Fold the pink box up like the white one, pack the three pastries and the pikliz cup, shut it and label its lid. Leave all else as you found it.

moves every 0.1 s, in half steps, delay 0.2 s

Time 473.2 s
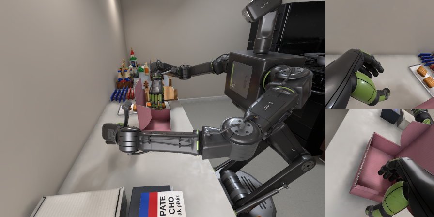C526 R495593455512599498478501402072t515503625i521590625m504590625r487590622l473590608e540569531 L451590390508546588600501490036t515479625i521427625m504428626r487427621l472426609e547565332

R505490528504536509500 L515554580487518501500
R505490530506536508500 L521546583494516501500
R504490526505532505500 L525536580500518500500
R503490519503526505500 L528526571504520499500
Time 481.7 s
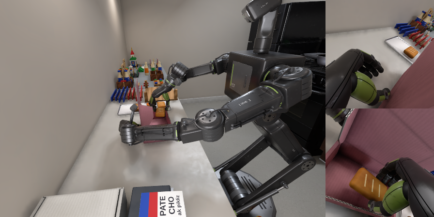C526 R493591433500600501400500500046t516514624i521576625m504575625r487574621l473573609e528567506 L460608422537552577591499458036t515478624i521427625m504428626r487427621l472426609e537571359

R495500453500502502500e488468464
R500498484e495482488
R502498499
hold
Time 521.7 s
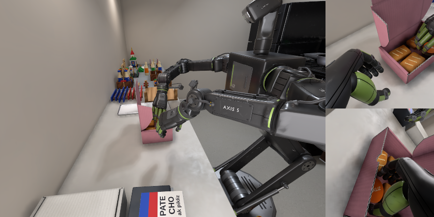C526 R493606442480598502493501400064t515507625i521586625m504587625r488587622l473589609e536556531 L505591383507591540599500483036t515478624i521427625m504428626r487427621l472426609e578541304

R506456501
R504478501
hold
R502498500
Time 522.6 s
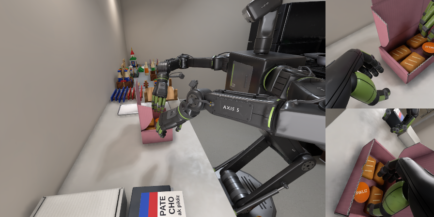C526 R494592443481598501493500400058t515510625i521583626m504583626r487584622l473585610e537549532 L505591383507591540599500483034t515478625i521428625m504429626r487428621l472426609e578540304

R495474554479520478500t500504500i500495500m500495500r500494500l500496500 Lt500499500i500502500m500501500
R495476554477520478500t500504500i500496500m500496500l500496500
R497476555479520478500t500503499m500498499
R497476555479520478500t501510498i500494499m500497499
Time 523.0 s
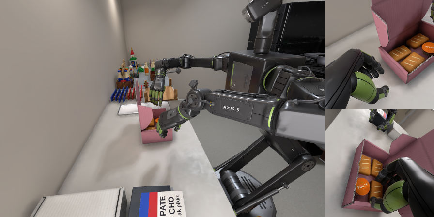C526 R493588453494599488478487403033t515522625i521571626m504571626r488571622l473573609e544551540 L505591384507591540599500483026t515473624i521431625m504432625r487431621l472429609e578540304

R495476554479520478500t500501500i500499500m500499500e531498526 Lt500501500
R495478554479520476500i500501500
R496476550479520478500m500501500
R495478544479518478500
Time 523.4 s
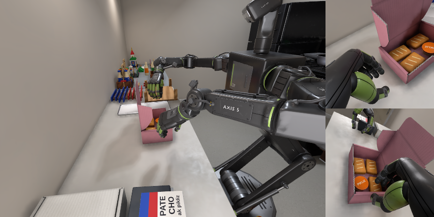C526 R492583464507596471461476411023t516529624i521566625m504567625r488569622l473571609e552553548 L505591384507591540599500483027t515474624i521432625m504432625r487431621l472429609e578540304

R493480535480516481500
R492482525483516484500
R490484516485514484500
R487482511485512484500
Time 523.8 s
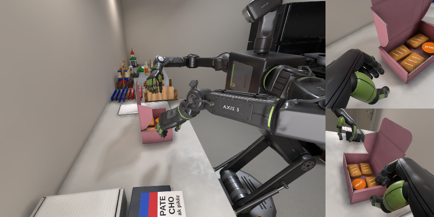C526 R491578473517588455445470422028t515525625i521568625m504568625r488569622l473571609e557553552 L505591384507591540599500483028t515475624i521432625m504432625r487431621l472429609e578540304

R486484505487512486500
R485484501487514486500
R481482495483516484500
R475480492480518481500
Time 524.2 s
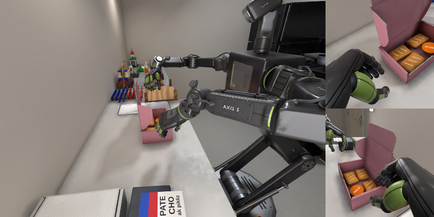C526 R488574476522580444434469431028t515525625i521568625m504568625r488569622l473571609e558554552 L505591384507591540599500483028t515475624i521432625m504432625r487431621l472429609e578540304

R474478489480518481500
R472478487479520478500
R472476487479520478500 L502500517496496499500
R472476489479520478500 L503502548490490500500
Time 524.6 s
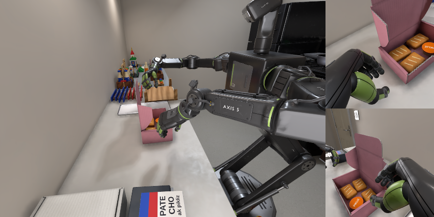C526 R482570474524567430422471445028t515525625i521568625m504568625r488569622l473571609e556555551 L505591384507591540599500483028t515475624i521432625m504432625r487431621l472429609e578540304

R472478489479520478500 L502504577485484502500
R472478489479520478500 L502506591481482502500e405474567
R472478489479520478500 L503506597479480501500e396468588
R472476487478522480500e494516492 L502504599479480501500
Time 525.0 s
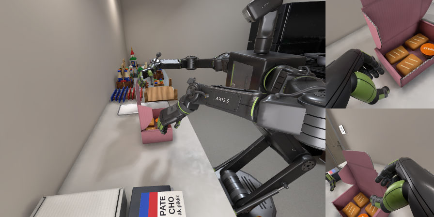C526 R476564470523551417411477461028t515525625i521568625m504568625r488569622l473571609e554556549 L504592393505594534600499490028t515475624i521432625m504432625r487431621l472429609e568538310

R475478486478522480500e496518493 L502508591481480502500
R477478486479520478500 L504512577483484502500
R481480487482516483500 L505524557487488501500
R487484485488510489500 L502538533494492501500
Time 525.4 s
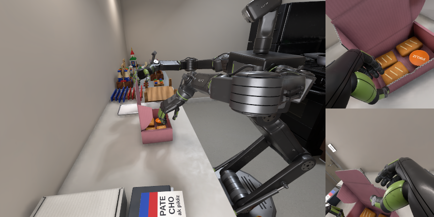C526 R469559468516533407403488479028t515525625i521568625m504568625r488569622l473571609e553559548 L504593413500598520600499505028t515475624i521432625m504432625r487431621l472429609e546532331

R496492474494506492500 L503548513
R502494459 L504552501
R506496460 L502538499
L502518499
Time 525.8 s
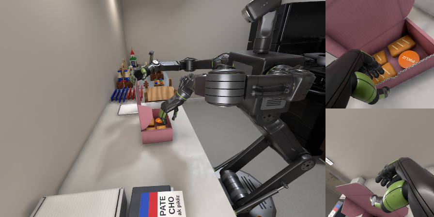C526 R465556464511521403401496488028t515525625i521568625m504568625r488569622l473571609e551558547 L504602422499599513599499511028t515475624i521432625m504432625r487431621l472429609e538535344

R503498497
hold
hold
R503498497
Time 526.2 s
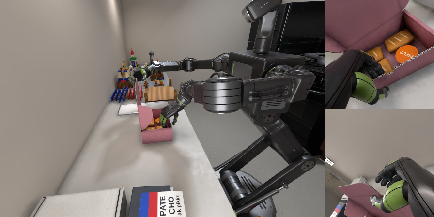C526 R465556459510521403401496489028t515525625i521568625m504568625r488569622l473571609e550558545 L504607422499599514599499511028t515475624i521432625m504432625r487431621l472429609e538539344

hold
L501496496
L501496496
hold
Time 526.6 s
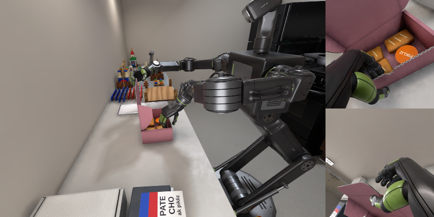C526 R465556459510521403401496489028t515525625i521568625m504568625r488569622l473571609e550558545 L504607422499599514599499511028t515475624i521432625m504432625r487431621l472429609e538539344

hold
R506496467 L500498500t500495500i500505500m500505500r500504500l500505500
R510498434 L500498502
R513498423 Lt500495500i500505500m500506500r500505500l501505500
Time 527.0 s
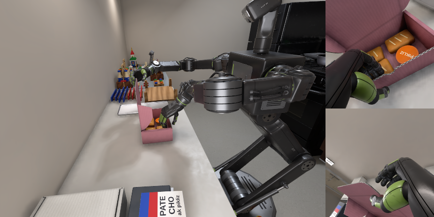C526 R465556459510521403401496489028t515525625i521568625m504568625r488569622l473571609e550558545 L504607422499599514599499511027t515474624i521432625m504432626r487431621l472429609e538539344

R511496437500502502500 Lt500496500i500505500m500506500r500504500l501505500
R507496463 Lt500496500i500505500m500506500r500505500l500505500
Lt500496500i500505500m500506500r500505500l500504500
Lt500496500i500506500m500506500r500505500l500504500
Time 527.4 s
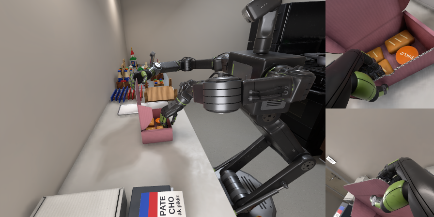C526 R467556445510521403401496489028t515525625i521568625m504568625r488569622l473571609e546556542 L503607422499599514599499511013t515468624i521439626m504440626r487437621l473436609e538539344

Lt500495500i500506500m500506500r500505500l500504500
Lt500495500i500506500r500505500l500504500
Lt500499500i500503500m500501500r500506500l500506500
R503496495 Lt500493497i500504498m501503498r500508500l500509500
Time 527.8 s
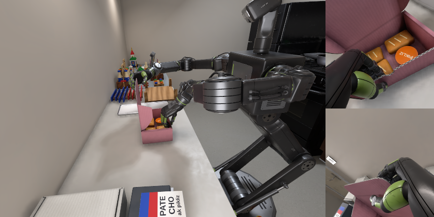C526 R467556444509521403401496489028t515525625i521568625m504568625r488569622l473571609e545556541 L503607422499599514599499511002t515464625i521446626m504447626r487444621l472441609e538539345

Lt501485494i500507496m501505497
Lt502480492i499509496m501506497r501503499
Lm500505497r501505498l501501500
Lt502480492l501501500
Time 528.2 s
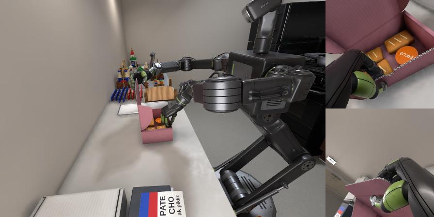C526 R467556444509521403401496489028t515525625i521568625m504568625r488569622l473571609e545556541 L503607422499599514599499511000t515463624i521449625m504449625r487449623l472450609e538539345

Lr501504498
Rt500506500i500495500m500496500r500494500l500495500 Lt503472487i500513494m501507496r501505498l501502499
Lt504469485i500515493m501509496r501506497
Rt500506500i500495500m500496501r500494500l500495500 Lt504468484i499516492l500501499
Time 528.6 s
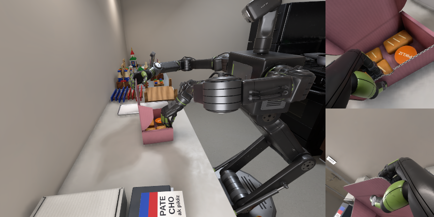C526 R467556444509521403401496489028t515525625i521568625m504568625r488568622l473571609e545556541 L503607422499599514599499511000t515462624i520449625m504449625r487450622l472450609e538539345

Rt500505500i500495500m500496501r500494500l500495500
Rt500505500i500495500m500495500r500494500l500495500 Li497515493
Rt500505500i500494500m500494500r500494499l500495500
Rt500505500i500494500m500494500r500499499l500495500
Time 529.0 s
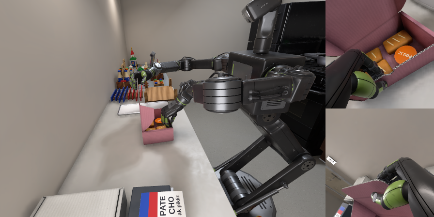C526 R467556444509521403401496489014t515533625i521561626m504563626r487560622l473564609e545556541 L503607422499599514599499511000t516462624i520449625m505450625r487451622l472451609e538539344

Rt500505500i500494500m500494500l500495500
Rt500505500i500494500m500494500l500495500
Rt500503499i500497499m500499499l500493500
Rt501513495i499493497m500497498r500499500
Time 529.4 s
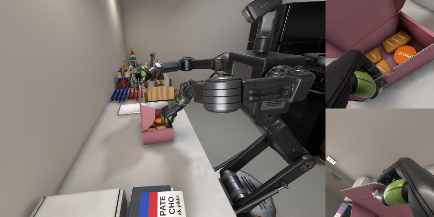C526 R467556444509521403401496489001t515539625i521555626m504555626r487558621l473557609e545556541 L503607422499599514599500511000t515461624i517449625m505450625r487451622l472451609e538539344

Rt503525488i499488494m501494496r500498499l500498499
Rt504533483i499483492m501492496r501496499l501497499 Lt503468484i502516492r502506497l499500500
Rt504531484
Ri500481491m500491496 L502500499i500515493
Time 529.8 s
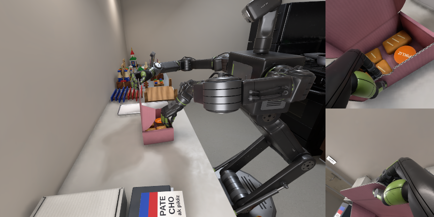C526 R467556444510521403401495489000t516541624i521554626m504554625r487557621l472554610e545556541 L503607422499599514599500511000t515461624i517449625m505450625r487451622l472451609e538539344

Rl502497499 L502504499i497513494r501505497l502501500
Rr500498500 L502506500
L502510500
R505500497499500506500 L500512498
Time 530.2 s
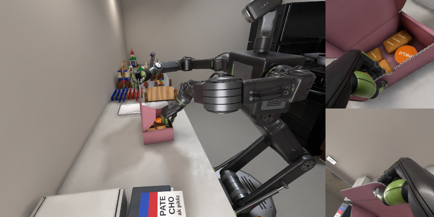C526 R467556444509521403401495489000t515542624i518553625m504554625r488555621l472553610e545556541 L503607422499599514599500511000t517462624i523449625m505450625r488451621l472451609e538539344

R513500499498500516500 L501512496i500515493
R517500498498500524500
R517500498497500528500
R517500498496500526500m501492496r500498499l501499499
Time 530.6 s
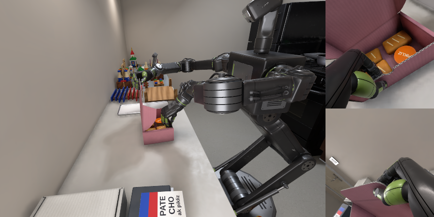C526 R469556444508521403401487489000t515542624i518554625m504553625r488554621l472552609e546559541 L503607422498599514599500511000t516461624i517449625m505450625r488451621l473452609e538540344

R515500498496500524500e512546495 Lt503469484i503515493m500507496r501504498l499500500
R513500497498498526500e511548490
R515502498496498532500
R515502498496500532500
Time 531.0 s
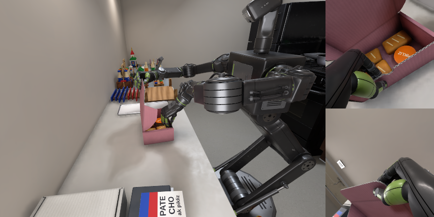C526 R472556444503520402406468490000t515542623i518554626m504553625r488553620l473551608e549569541 L503607422499599514599500510000t516461624i517449625m505450625r488451621l472451609e538540344

R515502499498500526500t503528485i501479490m500493496
R511502497497500522500
R509502496497500522500 Lt502469485i503516493l500501500
R509504498498500526500t501528485m501494497
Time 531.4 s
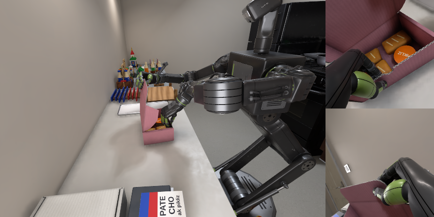C526 R474557445500518402415448491000t517543623i520555626m504552625r488552620l473551608e552582537 L503607422498599514599500511000t516461624i517449625m504450625r488451621l472451609e538540344

R511504499496498532500
R509506498496498532500 Li502517492l501500500
R507506498497500528500t499527486m500496498
R507506498498500524500 Li501515493m500507497
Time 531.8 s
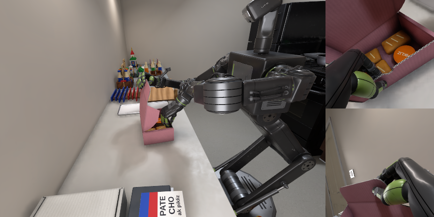C526 R476559445497515401427432492000t518543623i521556626m504552624r488552620l473551608e555593530 L503607422498599514599500511000t516461624i517449625m504450625r488451621l472452609e538540344

R507508498499500522500 Li498511495
R505510497498500524500e502524466
R503512497497500530500t496526487i498475489e500524459 Li499513494l500501499
R501516496498500534500
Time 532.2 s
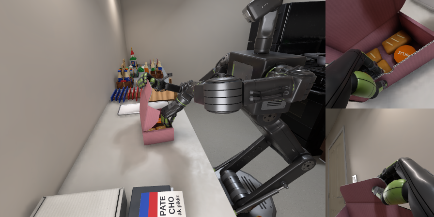C526 R477560445493512401441419494000t519544623i521558627m504551624r488552620l473551608e556601522 L503607422498599514599500511000t517461624i522448625m504449625r488451621l472451609e538540344

R501518494498500534500t495524487i498473487
R501518496499500531500
R499518496501500523500t493522488i499471487 Lt500470485i496512494l501501500
R495518495501500521500
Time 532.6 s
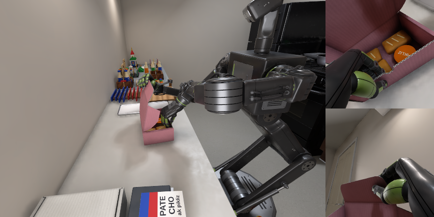C526 R478561445491507401463407497000t520546622i521559627m504551624r488552620l473551608e556606513 L503607422498599514599500511000t517460624i524448625m504449625r488451621l472452609e538540344

R495522495500500525500 Li497514494
R493524494499500529500t492521489i498470486 Li499516493
R491524494499500531500
R493522494499500529500 Lt501471486i501517492
